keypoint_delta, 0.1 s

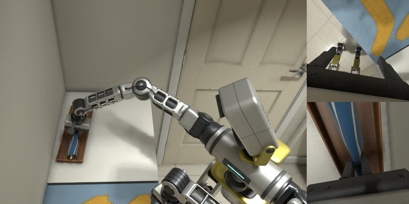R -272 1147 894, -17 99 0, -99 -17 0, 16. L 128 918 413, 0 100 0, -67 0 75, 110. Base. Camera 1170, 7 70 71, 100 -9 0

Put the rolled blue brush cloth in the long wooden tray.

R500498500511502500489498500 L500500500 B500500500
